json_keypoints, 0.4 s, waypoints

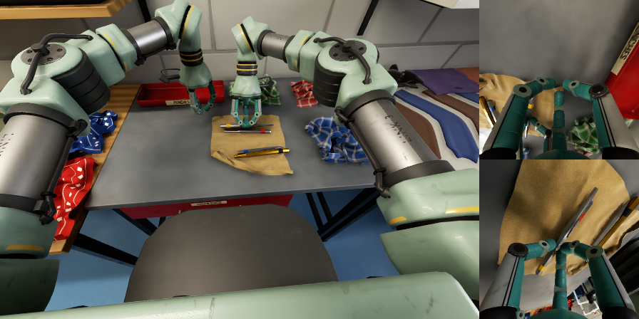R 567 -65 811, -34 3 -94, -94 8 34, 6, tips 0 -15 145, 6 7 143, -6 8 143. L 626 80 840, 0 0 -100, 75 66 0, 15, tips 0 16 146, 14 -7 147, -13 -8 147. Base. Head -5 51. Camera 103 -6 1207, 62 -5 -79, -8 -100 0
{"right": {"points": [608.0, -68.8, 923.7, 579.1, -66.2, 806.5, 554.4, -64.0, 815.7], "thumb": [0.0, -14.7, 144.6], "index": [5.8, 7.4, 143.0], "middle": [-6.0, 7.5, 143.1]}, "left": {"points": [626.2, 80.6, 959.6, 639.1, 91.9, 839.6, 613.1, 69.0, 839.6], "thumb": [0.0, 15.5, 146.4], "index": [13.5, -7.4, 146.9], "middle": [-12.9, -7.6, 146.9]}, "base": [0.0, 0.0, 0.000], "head": [-0.082, 0.897]}

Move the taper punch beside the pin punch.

{"right": {"points": [608.7, -69.2, 916.9, 577.2, -66.4, 800.7, 558.5, -64.8, 807.5], "thumb": [0.0, -2.7, 138.2], "index": [-4.8, -3.0, 134.3], "middle": [4.4, -2.3, 134.5]}, "left": {"points": [626.3, 80.5, 959.5, 639.2, 92.1, 839.5, 613.1, 69.0, 839.5], "thumb": [0.0, 15.9, 147.2], "index": [13.2, -7.8, 146.6], "middle": [-13.5, -7.9, 147.0]}, "base": [-0.1, 0.1, 0.000]}
